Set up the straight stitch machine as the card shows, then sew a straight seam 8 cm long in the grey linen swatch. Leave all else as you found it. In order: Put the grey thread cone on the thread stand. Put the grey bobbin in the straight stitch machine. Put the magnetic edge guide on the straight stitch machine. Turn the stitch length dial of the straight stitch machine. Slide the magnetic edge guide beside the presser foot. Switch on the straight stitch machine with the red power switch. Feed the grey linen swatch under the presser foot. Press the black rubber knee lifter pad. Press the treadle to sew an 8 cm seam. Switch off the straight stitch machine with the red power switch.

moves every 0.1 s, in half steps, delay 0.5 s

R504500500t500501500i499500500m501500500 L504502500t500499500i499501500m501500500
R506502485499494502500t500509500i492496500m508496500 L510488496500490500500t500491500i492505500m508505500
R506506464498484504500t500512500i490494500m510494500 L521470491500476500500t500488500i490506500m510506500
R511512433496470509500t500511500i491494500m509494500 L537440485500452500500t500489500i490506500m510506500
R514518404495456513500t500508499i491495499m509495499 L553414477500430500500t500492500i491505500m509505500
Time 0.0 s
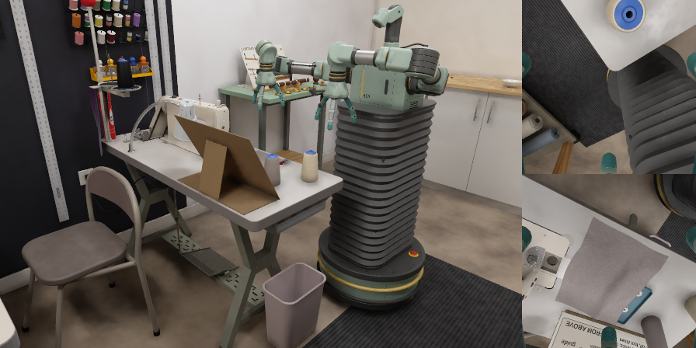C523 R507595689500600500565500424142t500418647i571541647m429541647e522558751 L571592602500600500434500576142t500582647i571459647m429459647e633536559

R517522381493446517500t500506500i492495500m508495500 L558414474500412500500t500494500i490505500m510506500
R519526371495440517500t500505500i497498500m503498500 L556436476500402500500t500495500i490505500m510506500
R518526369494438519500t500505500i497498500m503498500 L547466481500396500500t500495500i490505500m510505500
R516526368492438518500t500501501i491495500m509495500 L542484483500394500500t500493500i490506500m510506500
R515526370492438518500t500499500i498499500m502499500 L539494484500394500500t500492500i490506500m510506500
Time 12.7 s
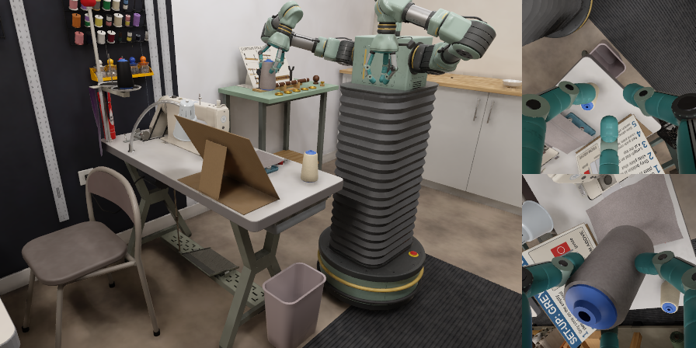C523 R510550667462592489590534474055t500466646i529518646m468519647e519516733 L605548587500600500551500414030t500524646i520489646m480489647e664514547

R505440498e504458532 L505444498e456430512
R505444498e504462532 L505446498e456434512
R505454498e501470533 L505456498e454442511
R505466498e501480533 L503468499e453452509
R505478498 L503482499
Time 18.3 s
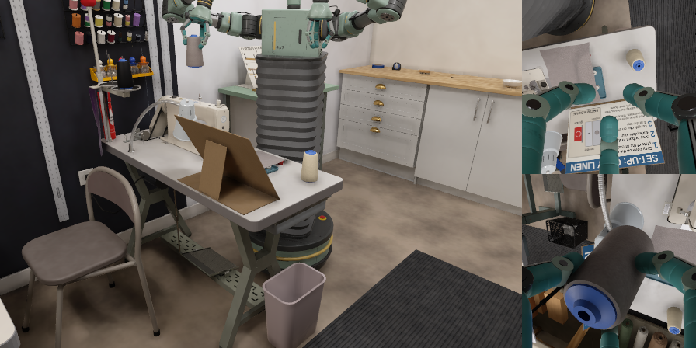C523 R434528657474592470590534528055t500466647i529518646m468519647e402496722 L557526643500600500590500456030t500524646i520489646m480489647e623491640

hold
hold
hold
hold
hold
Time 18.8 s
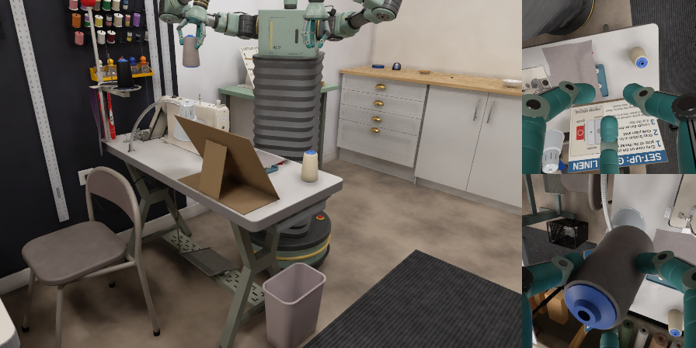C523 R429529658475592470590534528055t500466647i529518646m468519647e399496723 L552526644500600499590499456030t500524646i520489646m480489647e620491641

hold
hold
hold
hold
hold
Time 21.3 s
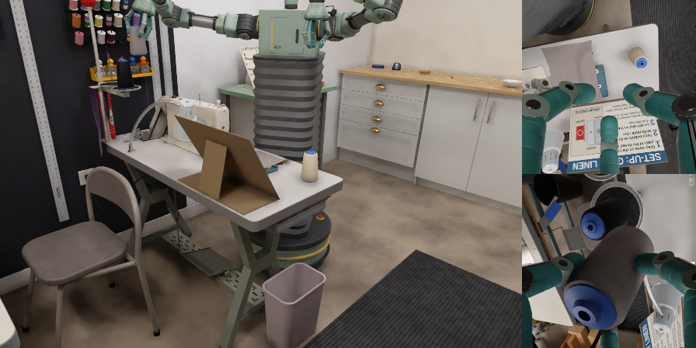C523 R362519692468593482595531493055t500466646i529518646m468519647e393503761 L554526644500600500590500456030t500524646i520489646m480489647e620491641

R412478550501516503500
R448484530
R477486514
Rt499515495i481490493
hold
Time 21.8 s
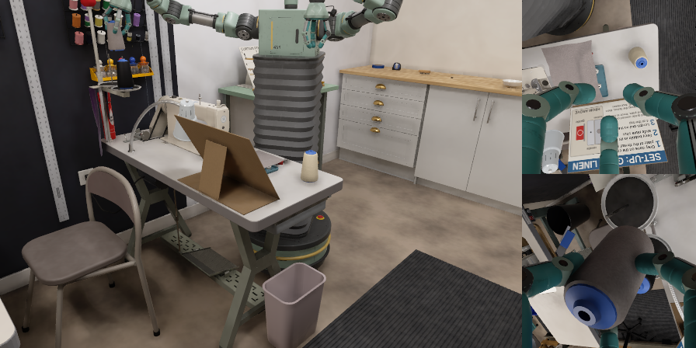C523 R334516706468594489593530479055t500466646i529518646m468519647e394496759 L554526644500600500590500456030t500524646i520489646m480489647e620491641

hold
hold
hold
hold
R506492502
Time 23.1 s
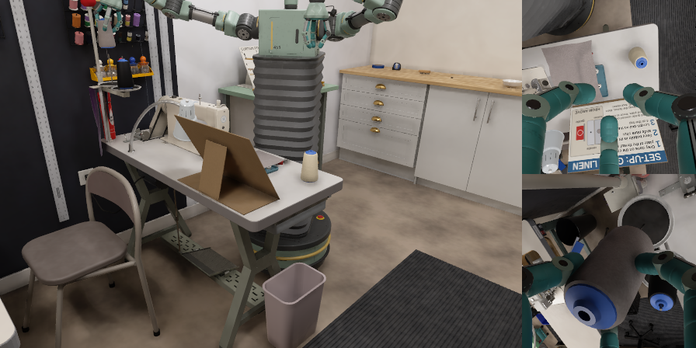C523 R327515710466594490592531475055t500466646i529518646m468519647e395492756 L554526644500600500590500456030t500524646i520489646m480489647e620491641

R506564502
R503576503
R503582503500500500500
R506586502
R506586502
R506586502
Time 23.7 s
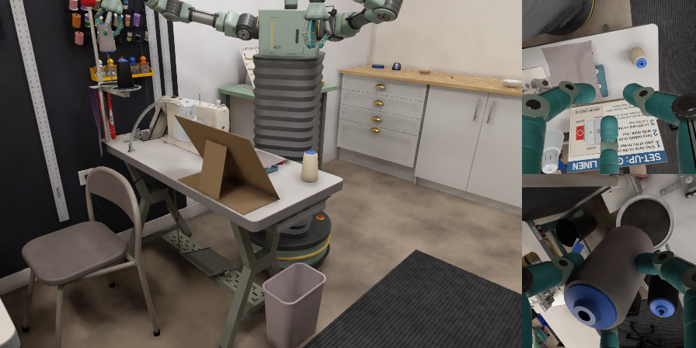C523 R327522710465593491591531474055t500466646i529518646m468519647e394497759 L554526644500600500590500456030t500524646i520489646m480489647e620491641

R506580502
R504574502
R506560502
R504546502
R506532502
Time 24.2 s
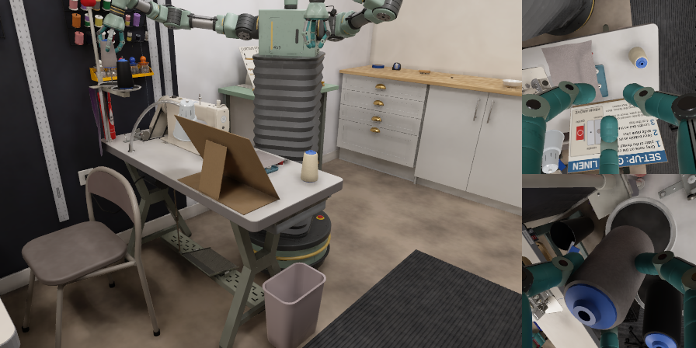C523 R327540710465593491591532474055t500466646i529518646m468519647e393507765 L554526644500600500590500456030t500524646i520489646m480489647e620491641

R503520503
R505510504
hold
R504496502
hold
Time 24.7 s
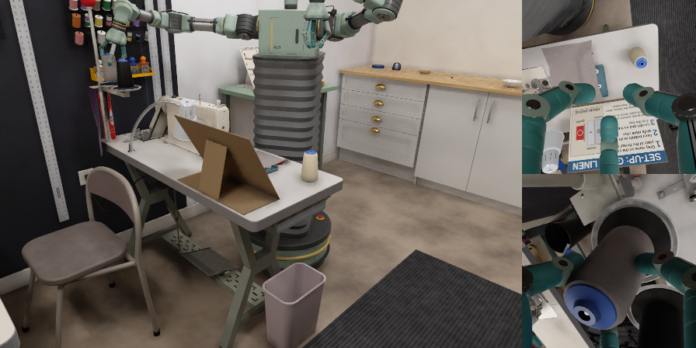C523 R327553709465593491591531474055t500466646i529518646m468519647e393511767 L554526644500600500590500456030t500524646i520489646m480489647e620491641

hold
hold
R504496502t499508498i490495497m512493497 L509514495500498500500
Rt500499500i499500500m501500500 L514532486500494500500
Rt500498500i501501500m499501500 L523558475500490500500
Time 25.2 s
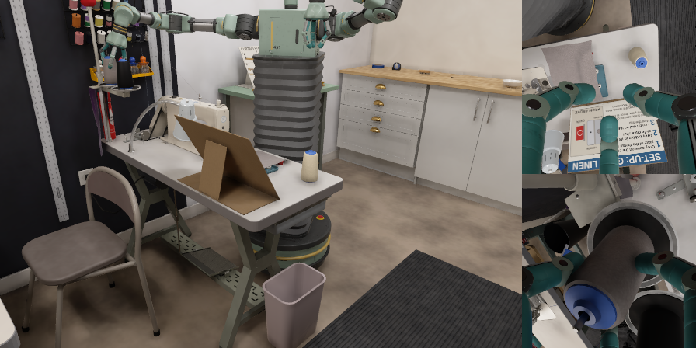C523 R327555710465593491591531474055t500466646i529518646m468519647e393511768 L554526644500600500590500456030t500524646i520489646m480489647e620491641

Rt500497500i502501500m498501500 L529578467500486500500
Rt500497500i503502500m497501500 L533592462500486500500
R506492502t500492500i507504500m493503500 L535596458500484500500
R511478505t500489500i510505500m492504500 L535596458500484500500
R517460507t500491500m495503500 L535596458500484500500
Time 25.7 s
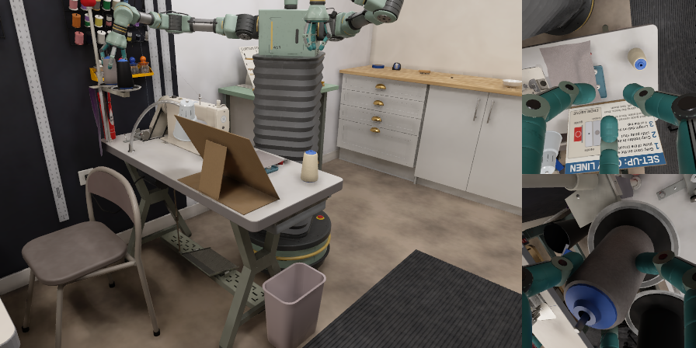C523 R327555710465593491591531474058t500464647i531519647m466520647e393511768 L555531642500600500591500458030t500524646i520489646m480489647e622494641

R527432509i505502500 L534598460500484500500
R537408511m499500500 L534596460497484501500
R543394511i501500500 L535598458497484501500
R549390507 L535596458499484502500
R568402487500498494500 L535598458500484500500
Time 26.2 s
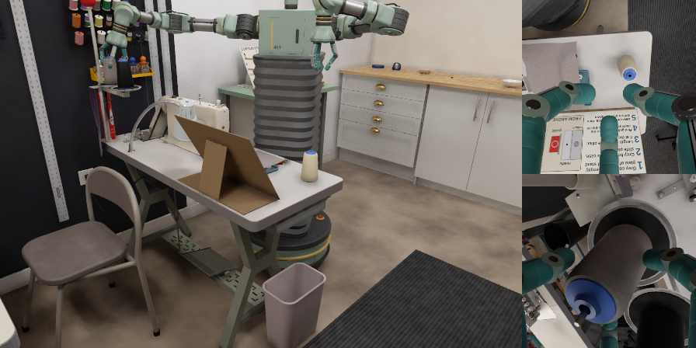C523 R328553710465593491591531474077t500453647i539524647m459524647e394511768 L561550633500600500595500469030t500524646i520489646m480489647e629507642

R592416460502496486500 L532594459500484500500
R616434434502494479500e500450459 L528582464500488500500
R632448417502494475500 L523564471498490499500
R640456409501492472500 L516538483
R644462409502492470500e504440439
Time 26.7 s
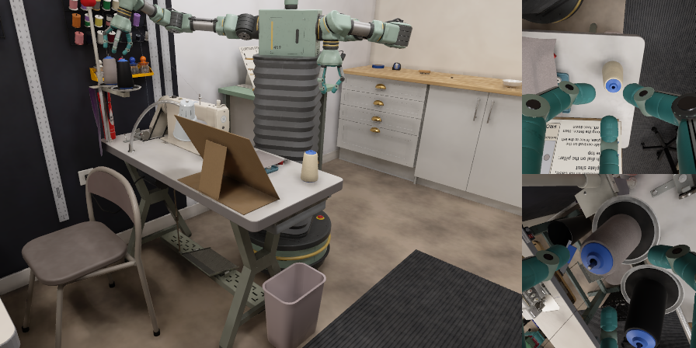C523 R336534711466593490592531474080t500452647i541524647m459524647e394509769 L568570624500600500598500480030t500524646i520489646m480489647e635520645

R644464409502492470500e506442433
R644464409500492470500
R643464406500492470500
R644464404500492470500
R646466405500492470500
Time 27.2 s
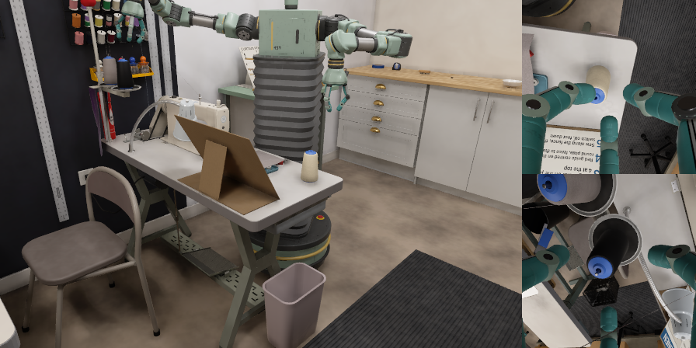C523 R362523695482598490596516479080t500452647i541524647m459524647e394499760 L572583619500600500599500486030t500524646i520489646m480489647e637526647

R649472408500492470500
R650486422499492467500
R647502438497494460500
R626518462490500446500
R599528481485506431500
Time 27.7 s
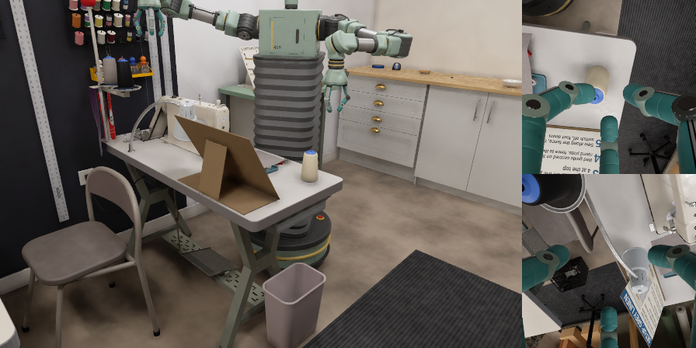C523 R391516676502599490599496484080t500452647i541524647m458524647e396489744 L572583619501600500599499486030t500524646i520489646m480489647e637526647

R577538497482512419500
R566544508480516414500
R565550516480516412500
R566554523479518411500
R569558527480518412500
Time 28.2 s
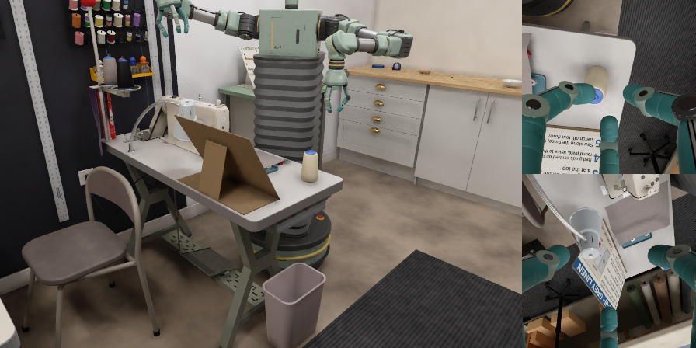C523 R420517663532594488593466488080t500452647i541524647m458524647e396495733 L572583619500600500599500486030t500524646i520489646m480489647e637526647

R570562529480518412500
R570564529480518412500
R568568530480520414500
R557570535485524416500
R547572539491530423500
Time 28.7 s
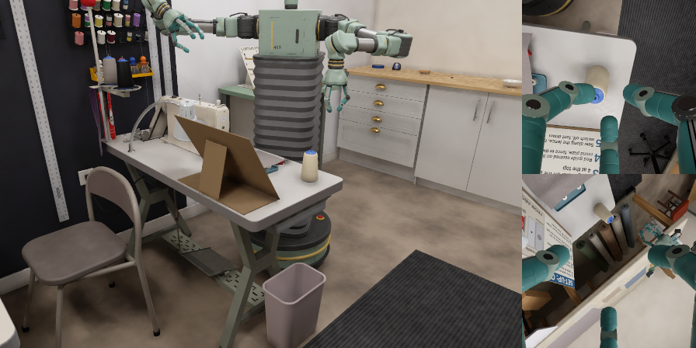C523 R435527665577557473556418488080t500452647i541524647m458524647e392515749 L572583619500600500599500486030t500524646i520489646m480489647e637526647

R533570546508542434500
R523566553527552446500
R513564562543560455500
R507562566547560461500 L503498503
R503554560542552468500
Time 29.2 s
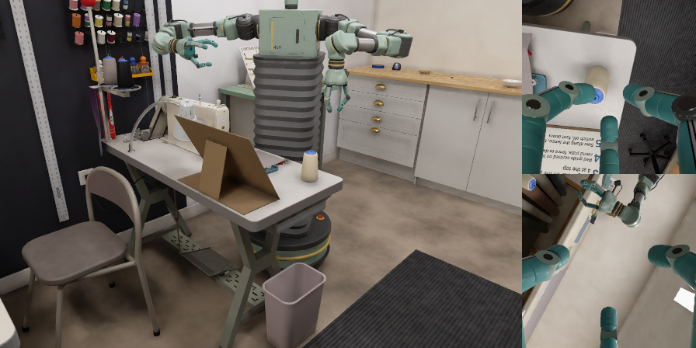C523 R449539671591500458498400495080t500452647i541524647m458524647e393521765 L572583619500600500599500486030t500524646i520489646m480489647e637526647

R500542546534542475500
R499526528522526483500
hold
hold
hold
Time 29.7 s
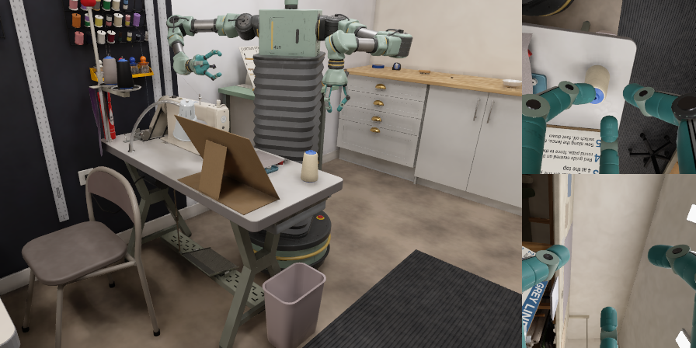C523 R451552682565488425461410480080t500452647i541524647m458524647e395513777 L572583619500600500599500486030t500524646i520489646m480489647e637526647

hold
hold
hold
hold
L501494503
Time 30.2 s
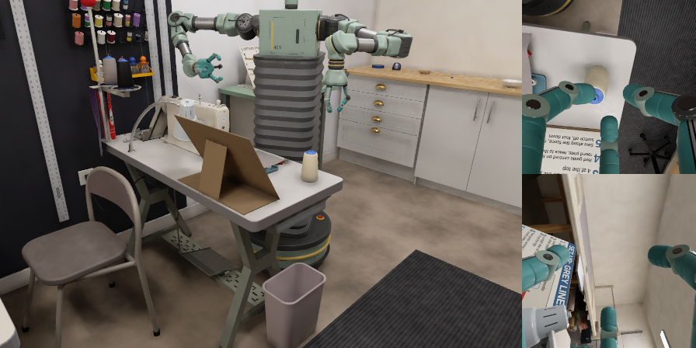C523 R450556685555491417452415477080t500452647i541524647m458524647e396511778 L572583619500600500599500486030t500524646i520489646m480489647e636526647

hold
hold
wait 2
B500500498
B499501491
B498502479
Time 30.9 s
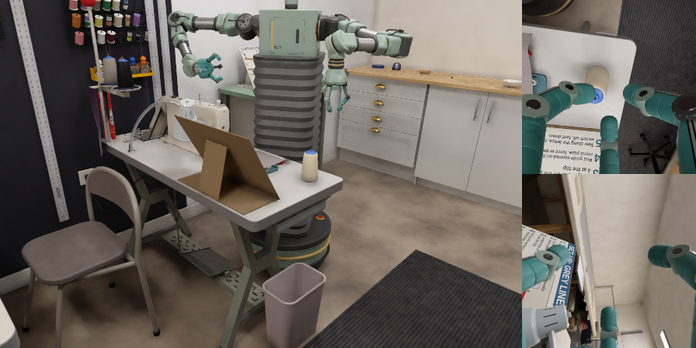C523 R450556685556491417452415477080t500452647i541524647m458524647e396511779 L572583619500600500599500486030t500524646i520489646m480489647e636526647

B498504465
B497505453
B496506442
L502498501 B495507434
B495508427
B495508423
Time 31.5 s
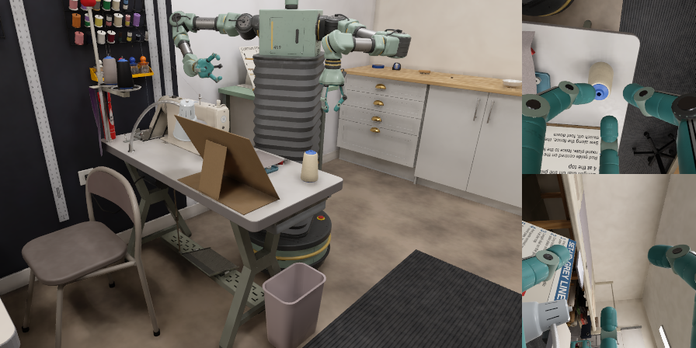C523 R448556690551491414451415479080t500452647i541524647m458524647e399511787 L565583618500600500598500480030t500524646i520489646m480489647e632526642

B495509420
B495509420
B495508423
B495507428
B495507435
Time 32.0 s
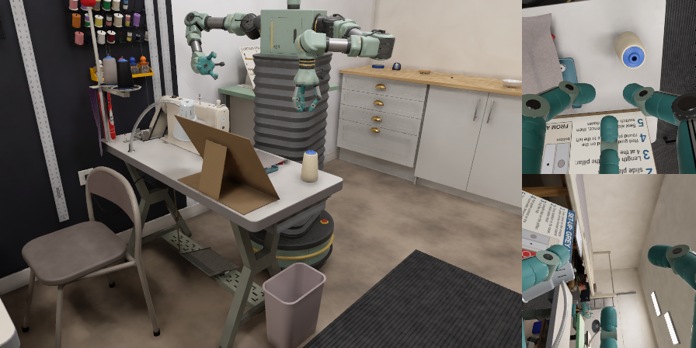C523 R441556715529491405447415492080t500452647i541524647m458524647e417511820 L538583616500600500591500457030t500524646i520489646m480489647e608526623

B496507443
B497505453
B498503465
B498502479
hold
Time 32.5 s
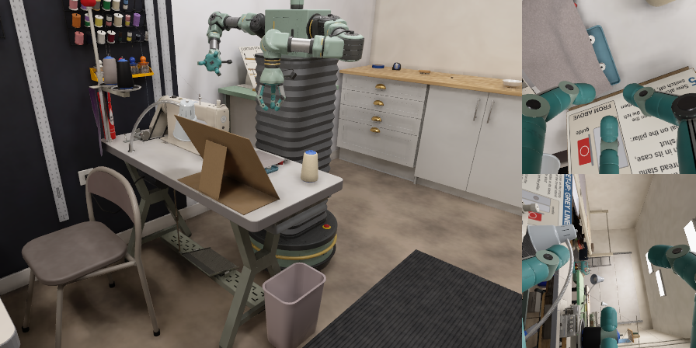C523 R441556743502491400447415506080t500452647i541524647m458524647e445511851 L507583622500600500576499435030t500524646i520489646m480489647e577526610

hold
hold
hold
hold
R504504502e498510499 L502504501e496506500
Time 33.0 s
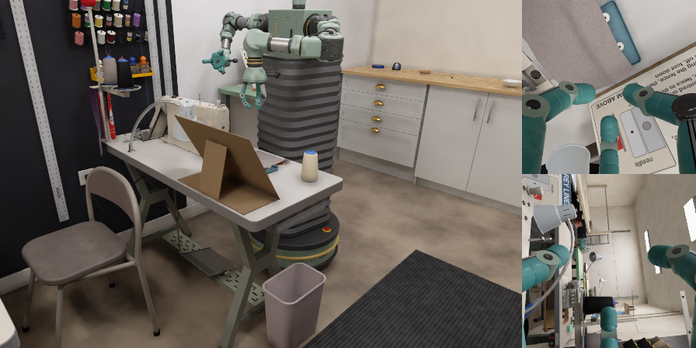C523 R443556755491491401448415512080t500452647i541524647m458524647e459511862 L495583627500600500568499427030t500524646i520489646m480489647e563526608

R504516502e498520499 L502516501e496518500
R502530501e498536499 L502532501e496534500
R503544499e498550499 L504546500e497550501
R503556499e496562498 L504558500e497558501
R503562499e494566498 L503562499e497562501
R502560501e496564498 L502560501e497560501
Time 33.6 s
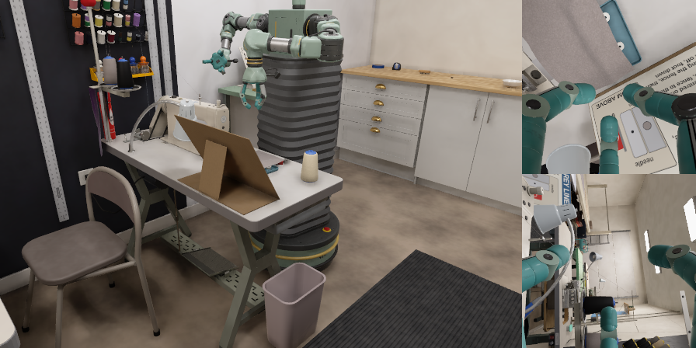C523 R443557755491491401448415512080t500452647i541524647m458524647e459512861 L496584627500600500568500427030t500524646i520489646m480489647e563527608

R502552501e498558499 L502552501e497554501
R504544502e498548499 L502542501e496546500
R504544500e498550499 L502544501e496548500
R504550500e498554499 L503548499e496552500
R503552499e498558499 L503554499e497556501
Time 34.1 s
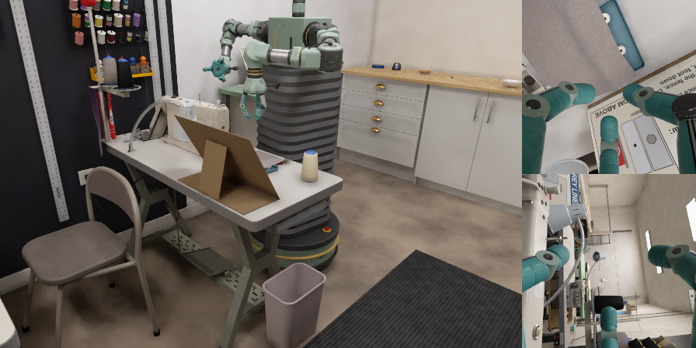C523 R443569754491491401448415512080t500452647i541524647m458524647e458523861 L496596627500600500568499427030t500524646i520489646m480489647e563538608

R502546501e498552499 L503548499e497550501
R502540501e498546499 L504540502e497544501
R502536501e500542500 L504536502e498540499
R504544500e498548499 L504542502e498546499
R504550500e498554499 L503550499e496554500
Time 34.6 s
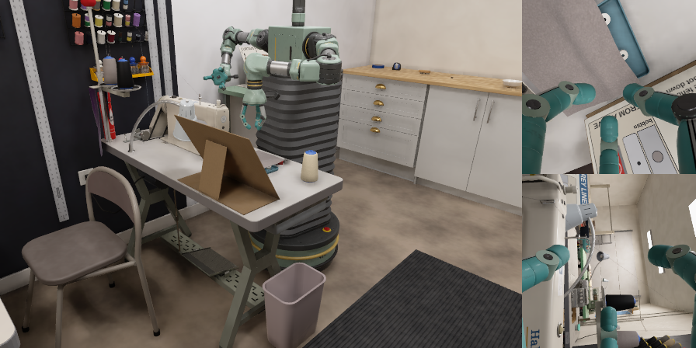C523 R443579754491491401448415512080t500452647i541524647m458524647e458534861 L496606627500600500568500427030t500524646i520489646m480489647e563548608

R503552499e498558499 L502554501e496558500
R502554501e500560500 L502554501e496558500
R502552501e502558501 L502552501e497558501
R502546501e502552501 L502546501e496550500
R502534501e502542501 L503534499e498540499
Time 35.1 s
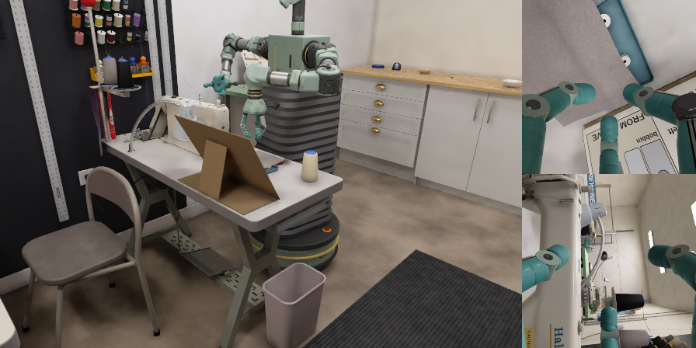C523 R443589755491491401448415512080t500452647i541524647m458524647e458543861 L496615627500600500568499427030t500524646i520489646m480489647e563558608

L503520499e498526499
hold
L502500501
hold
hold
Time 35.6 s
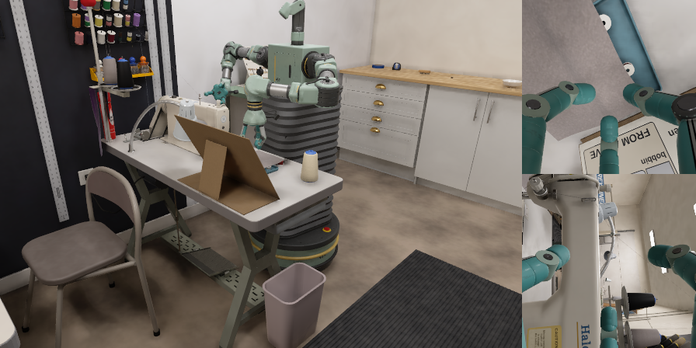C523 R443599755491491401448415512080t500452647i541524647m458524647e459554861 L496626627500600500568499427030t500524646i520489646m480489647e563569608

L505506498504494506500
L508514492509486515500
L514524486518474525500
L517532479523466533500
L520536478526462537500
L521538476527460539500
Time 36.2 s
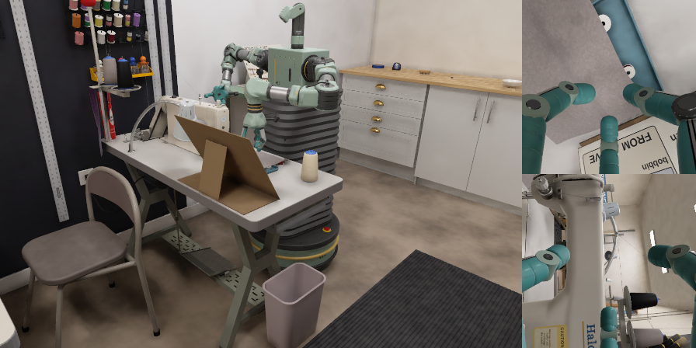C523 R443600755491491401448415512080t500452647i541524647m458524647e459555861 L496627627500600500568500427030t500524646i520489646m480489647e564570608

L520538478529458540500
L519540480527458539500
L515542485521468533500
L512544488513478521500
L507548494506490511500
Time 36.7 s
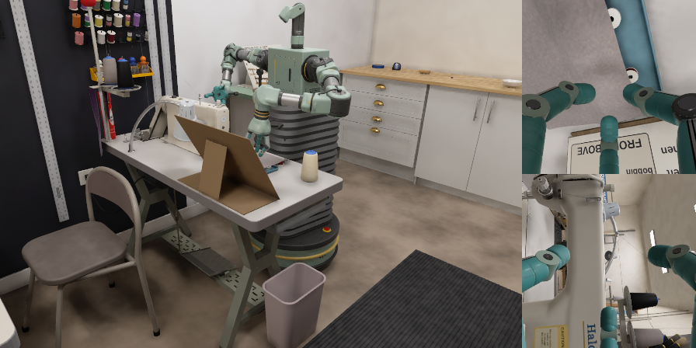C523 R443600755491491401448415512080t500452647i541524647m458524647e459555861 L498632624480597511579522443030t500523646i520489646m480489647e581579609

L504548495
L507536494501498503500
L511518489
L520504482
L527500477
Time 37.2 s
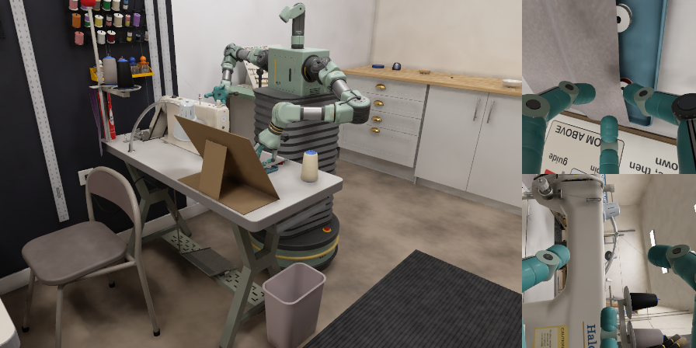C523 R443600754491491401448415512080t500452647i541524647m458524647e459555861 L500641621456588517582547467030t500523646i520489646m480489647e596584613

L531500472
L530500469
L530498469
L529498471t500502501
L526498474
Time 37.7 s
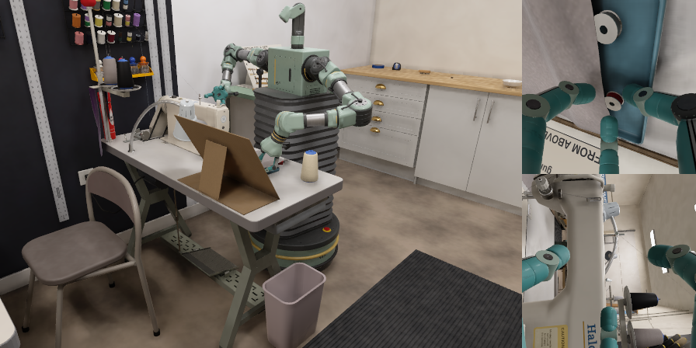C523 R443600754491491401448415512080t500452647i541524647m458524647e459555861 L502646619455587517582549469030t500523646i520489646m480489647e599585614

L521496481498502499500
L510480491496506494500
L501464503493512486500
L492448514488522478500
L487444521483530469500t500499499
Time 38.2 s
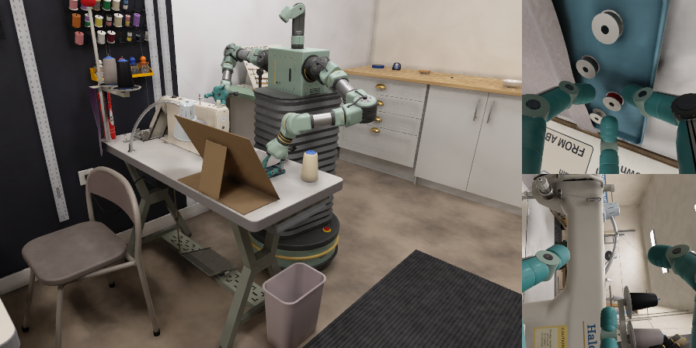C523 R443600754491491401448415512080t500452647i541524647m458524647e459555861 L508647612455587518582549469030t500523646i520489646m480489647e603582614

L487448525478536465500
L488454523474538463500
L490460524474538463500
L493464523473536465500
L494470519476532468500
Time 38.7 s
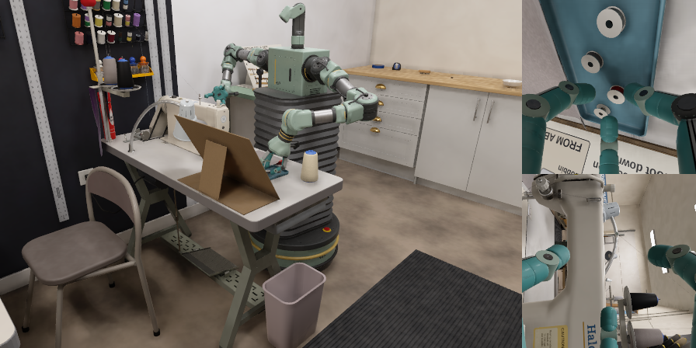C523 R443600754491491401448415512080t500452647i541524647m458524647e459555861 L509641612463591517582540460031t500524647i520489646m480489647e598580612

L496476516482526475500
L498484510489516485500
L500492506
hold
hold
